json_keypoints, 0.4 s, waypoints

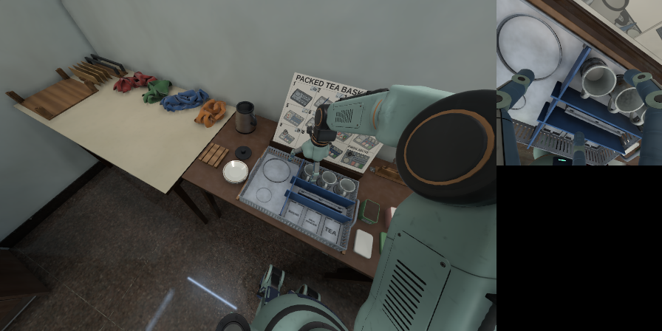R 473 203 119, -1 -3 -100, 4 -100 3, 129, tips 0 -73 147, 63 36 147, -63 36 147. Base. Head 28 58. Camera 34 243 698, 47 25 -85, 48 -88 0
{"arm": {"points": [473.7, 206.0, 238.7, 470.1, 277.2, 116.8, 475.6, 128.4, 120.7], "thumb": [0.0, -72.8, 147.1], "index": [62.7, 36.2, 147.1], "middle": [-62.6, 36.0, 146.9]}, "base": [0.0, 0.0, 0.000], "head": [0.495, 1.007]}

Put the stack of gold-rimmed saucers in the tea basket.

{"arm": {"points": [407.8, 353.4, 239.0, 399.0, 425.8, 117.8, 416.2, 277.1, 120.1], "thumb": [0.0, -72.5, 147.1], "index": [63.2, 36.5, 146.9], "middle": [-63.0, 36.3, 147.2]}}
